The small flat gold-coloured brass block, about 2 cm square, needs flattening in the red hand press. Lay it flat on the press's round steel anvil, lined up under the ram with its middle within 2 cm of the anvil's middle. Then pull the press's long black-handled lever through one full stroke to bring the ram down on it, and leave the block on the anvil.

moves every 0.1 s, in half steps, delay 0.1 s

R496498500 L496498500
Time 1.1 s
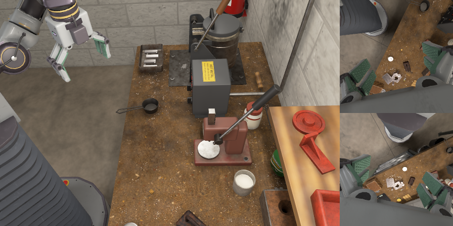C549 R378586336500600500571500570112e287554300 L437616394500600500571501570112e404580487

L503512492498490502500
L514536482493476507500
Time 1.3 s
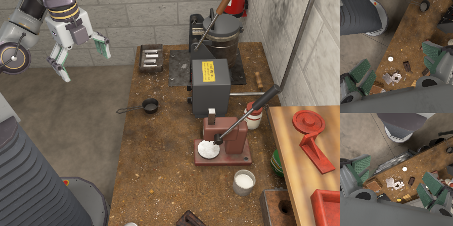C549 R378586336500600500572500570112e287554300 L437616394499600499571501571112e404580487

L523564473488462513500
L530584465486450518500e525514493
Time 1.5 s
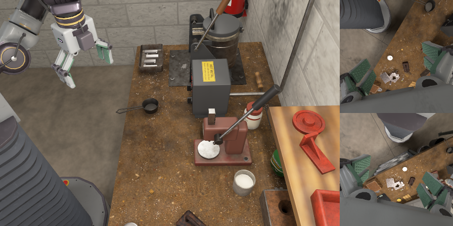C549 R378586336500600500572500570112e287554300 L440621391496600496562505578112e405581486

L530590463484444520500e523516495
L528588463482442520500e524524501
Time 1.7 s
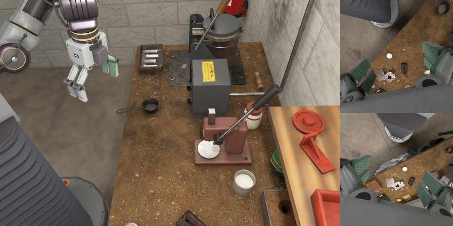C549 R378586336500600500572500570112e287554300 L443631387490599490545514588112e408582486

L524588467480440520500e519530508
L520584470478442520495e513528512
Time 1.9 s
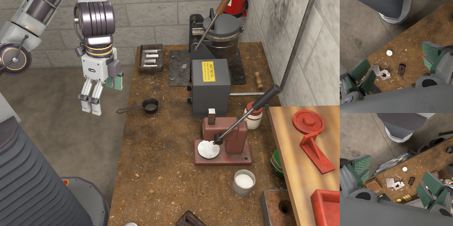C549 R378586336500600500571500570112e287554300 L447641383485597481524522595112e410584486

L515582474478442520500
L513580475478442520486
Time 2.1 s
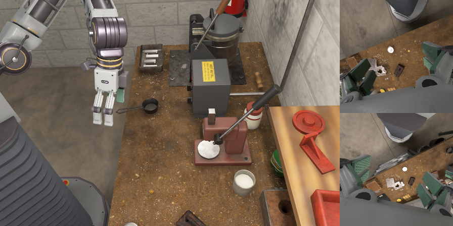C549 R378586336500600500571500570112e287554300 L449651381483594470501531595108e412587487

L510580479478442520500
L508578481478442520487e495508509
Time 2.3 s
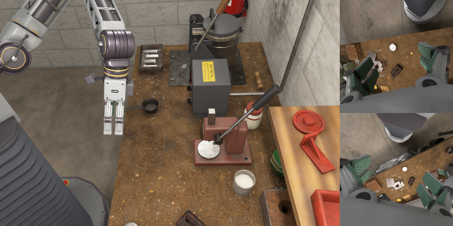C549 R378586336500600500571500570112e287554300 L451660378484590459478537590097e412590489

L506574485476442519500e491500507
L504572486476442519488
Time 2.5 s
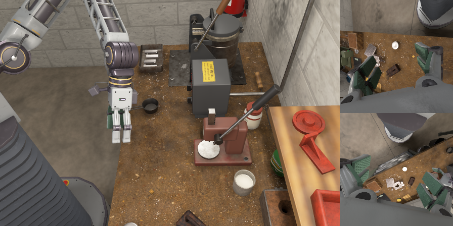C549 R378586336500600500572500570112e287554300 L452669376487585449457541580087e411591490

L499570490476442519500
L497570492474442519488
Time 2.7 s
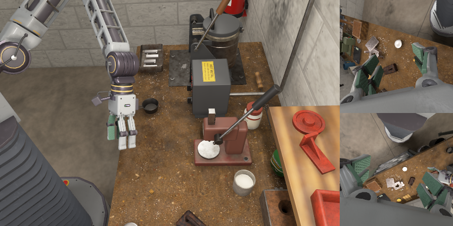C549 R378586336500600500572500570112e287554300 L453677375493579440438544565078e411591491

L499568494474442519500
L498568496474444519488
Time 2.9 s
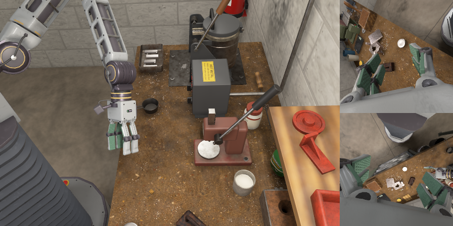C549 R378586336500600500572500570112e287554300 L453685374501573431423544546067e410592491

L498568496474444517500
L496568496474442517488
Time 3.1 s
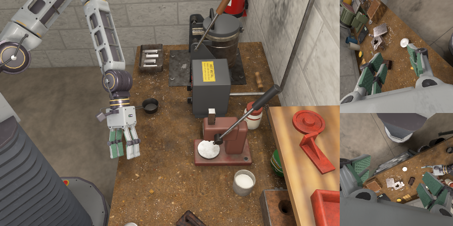C549 R378586336500600500572500570112e287554300 L453693374510566426413542525058e412595492

L498570498472444519500
L500568500472444517488
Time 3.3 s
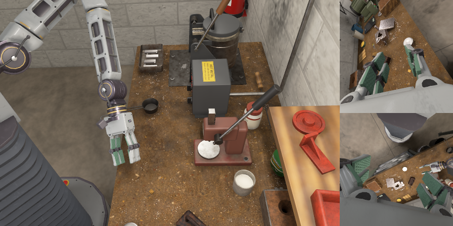C549 R378586336500600500571500570112e287554300 L453700374522560423407537502047e415599492

L502570498472444517500
L504574498472444517500
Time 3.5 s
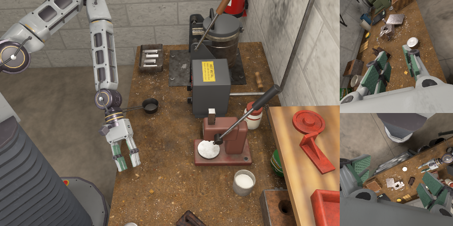C549 R378586336500600500572500570112e287554300 L453708374534554423407530479038e418609493

L511580493472446517500
L519584492472446515500
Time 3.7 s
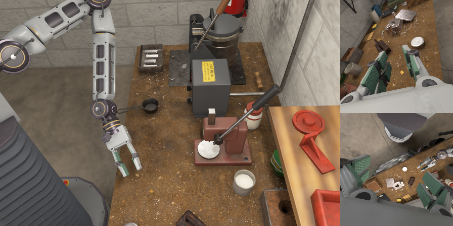C549 R378586336500600500572500570112e287554300 L454717373546548426412521458038e422619492

L523582489476450513500
L526572487480460512500
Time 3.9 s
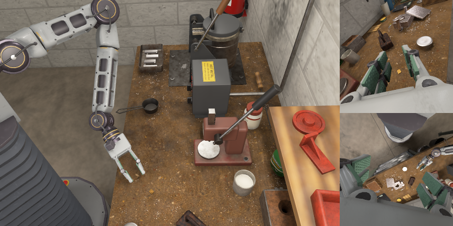C549 R378586336500600500572500570112e287554300 L457726372558544431421511440038e426632489

L526558487485472508500
L521544488489480505500
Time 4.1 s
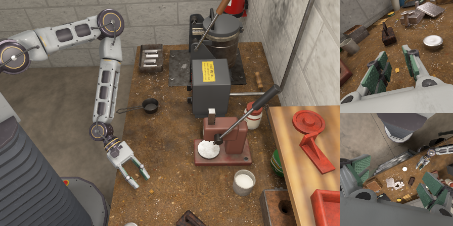C549 R378586336500600500572500570112e287554300 L460734371565542436429503430038e429643485

L513526493
L504508496500496500500
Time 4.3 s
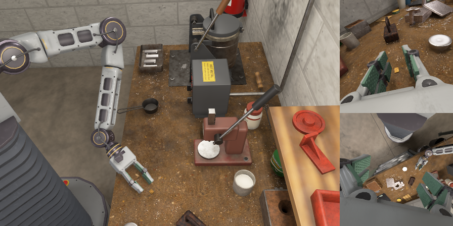C549 R378586336500600500572500570112e287554300 L462738370568541439433500425038e430649482

hold
L498496500500500500500
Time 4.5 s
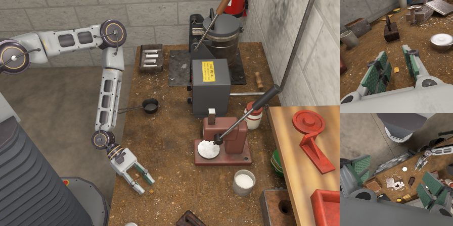C549 R378586336500600500572500570112e287554300 L462739370569541440434500425038e430651482

hold
hold
L500498502
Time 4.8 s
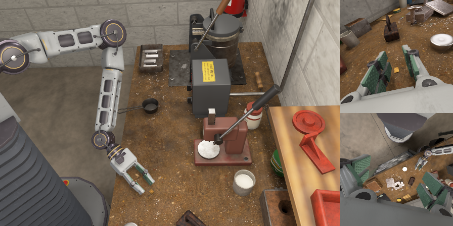C549 R378586336500600500572500570112e287554300 L462739370568541440434500425038e430651482

L499502506
L499504508
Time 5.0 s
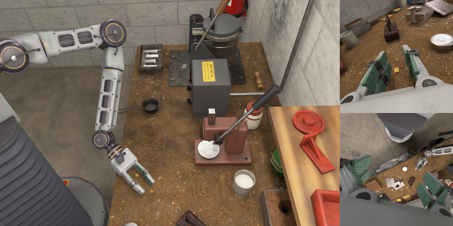C549 R378586336500600500572500570112e287554300 L462739370568541440434500425038e430651482

L499506508
L501504506
